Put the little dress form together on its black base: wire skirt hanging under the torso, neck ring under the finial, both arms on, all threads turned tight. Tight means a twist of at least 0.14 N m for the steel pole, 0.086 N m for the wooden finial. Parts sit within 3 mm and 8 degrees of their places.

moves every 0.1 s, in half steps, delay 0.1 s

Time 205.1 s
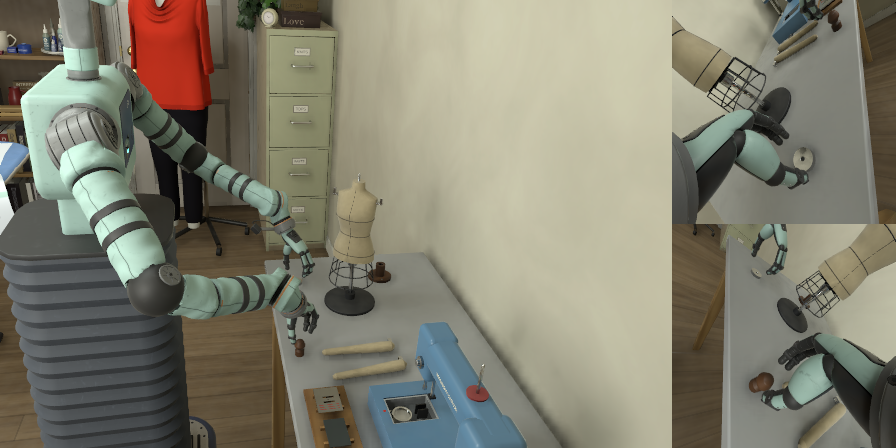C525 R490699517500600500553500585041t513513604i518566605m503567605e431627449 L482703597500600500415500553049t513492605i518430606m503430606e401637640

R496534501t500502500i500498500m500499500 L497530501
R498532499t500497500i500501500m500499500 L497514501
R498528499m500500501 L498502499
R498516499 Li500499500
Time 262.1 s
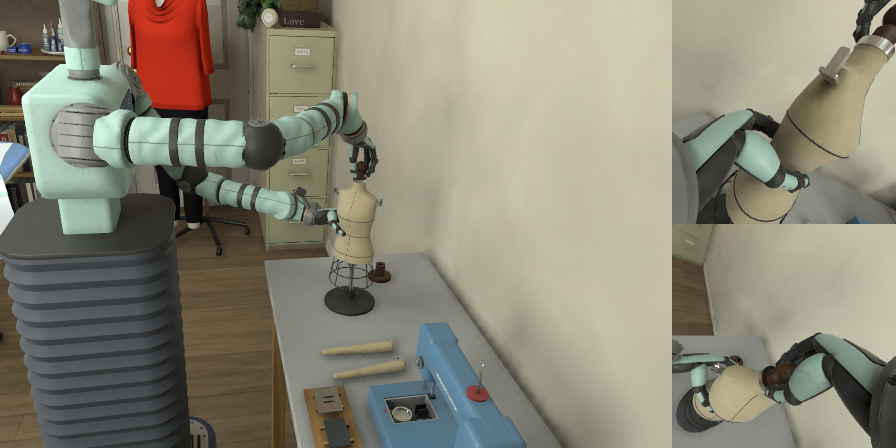C525 R521617576500600499561501580025t512520605i518558605m503558606e468576496 L519657577556517419418500443057t512495604i517426605m504426605e405642617

R498496499502404501500
R498498499503414499500 Lt502483499
R493498502501450498500
R491498501498484499500
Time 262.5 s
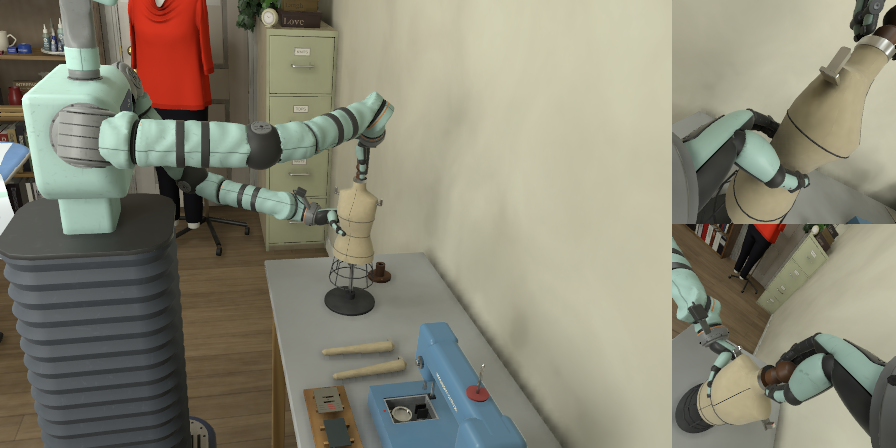C525 R521617576500600501499499600025t512520605i518558605m503558606e466580507 L519657577556517419418500443057t512495604i517426605m504426605e405642617

hold
hold
hold
Rt500502500i500499500m500499500
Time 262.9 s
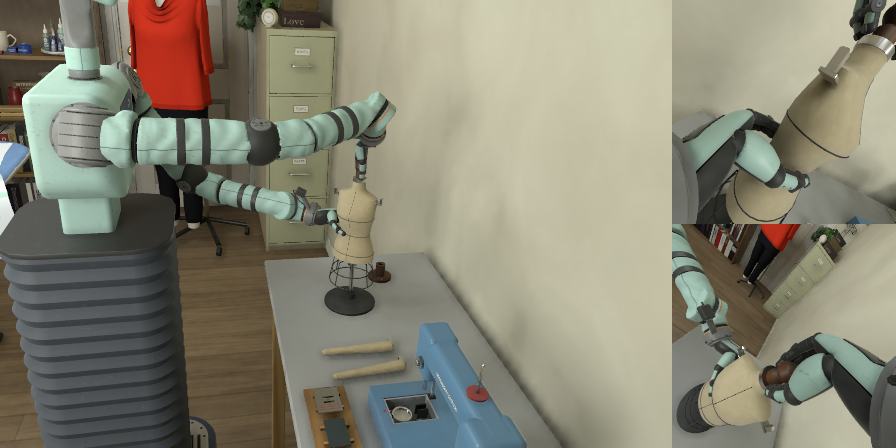C525 R521617576500600500497500600025t512520605i518558605m503558606e466580510 L519657577556517419418500443057t512495604i517426605m504426605e405642617

R496498501t500506500i500495500m500494500
Rt500506500
R496498501t500506500i500495500m500494500
Rt500501500i500499500m500494500
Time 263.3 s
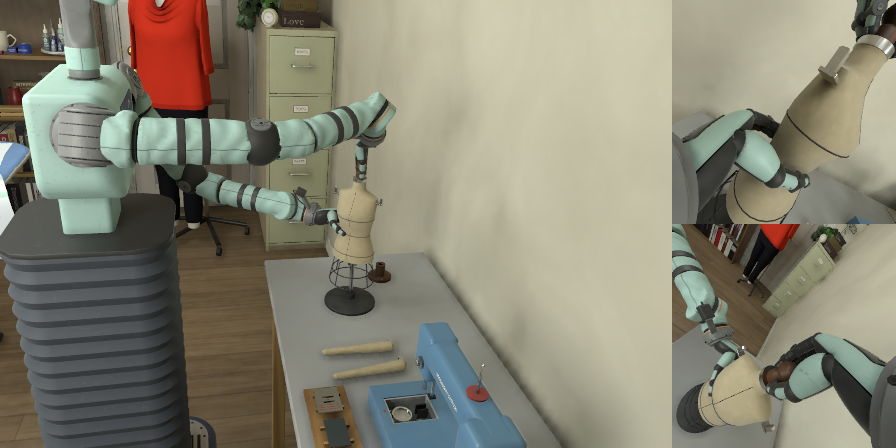C525 R521617576500600500497500600017t512524605i518555606m503553606e466579511 L519657577556517419418500443057t512495604i517426605m504426605e405642617

Rt500500499m500494499
R496496499502506501500t501507498i500496499m500499499
R498496499501540498500t501513496i499493498m500499498
R497496497501576498500t501514497e514502416
